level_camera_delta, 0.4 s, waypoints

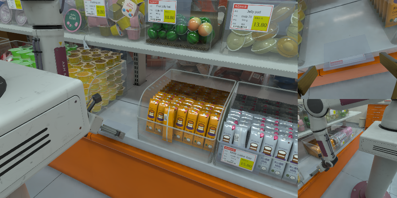R -165 534 729, 33 71 62, 87 2 -49, 144. Camera 554, 0 48 88, 100 0 0

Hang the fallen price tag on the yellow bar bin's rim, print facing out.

R490492480528526522445
